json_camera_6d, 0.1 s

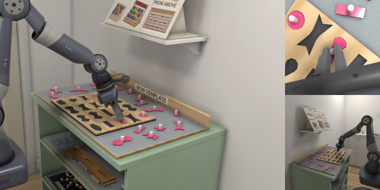R -84 82 1330, 38 86 33, 3 35 -94, 11. Base. Camera 568, 5 -94 -34
{"arm": {"position": [-0.084, 0.082, 1.330], "rotation": [0.924, -0.366, -0.109, 0.026, 0.346, -0.938], "gripper": 0.011}, "base": [0.000, 0.000, 0.000]}

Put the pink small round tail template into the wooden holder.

{"arm": {"position": [-0.085, 0.083, 1.331], "rotation": [0.926, -0.363, -0.104, 0.027, 0.338, -0.941], "gripper": 0.022}, "base": [0.000, 0.000, 0.000]}
